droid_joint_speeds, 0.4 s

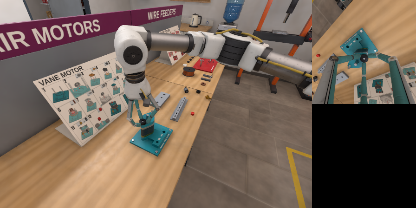R joints 99 27 -88 68 -94 102 -158, 642 -141 973, -2 -16 -99, 95 30 -6, 26, tips 0 -19 200, 18 10 200, -17 9 200. Torso joints 311. Base. Camera 442 228 1377, 29 -74 -61, -92 -40 4

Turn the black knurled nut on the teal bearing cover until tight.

[-0.02, 0.00, 0.02, -0.01, -0.02, 0.02, 1.27, 0.95, 0.000, 0.011, -0.005, -0.016, -0.008, -0.007, 0.015, -0.008, -0.006, 0.000, 0.000, 0.000, 0.000]
